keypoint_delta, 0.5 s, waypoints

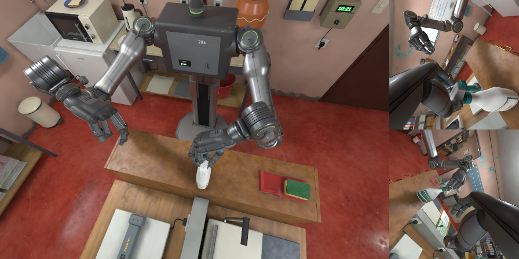R -295 511 249, 7 84 -54, 97 -17 -15, 60, tips 18 17 148, 29 94 150, 7 95 149, -12 48 78, -26 47 70. L 0 602 196, -22 87 -45, 96 12 -24, 18, tips 19 -31 148, 27 -67 149, 8 -68 149, -12 -50 68, -26 -49 61. Camera 860, -4 88 47, 100 5 0

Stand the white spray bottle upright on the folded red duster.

R500499501495501501504500500t500499500i500500500m500500500r500500500l500500500 L572457500503497498531501485t501471491i498515494m499514494r500498498l500499499
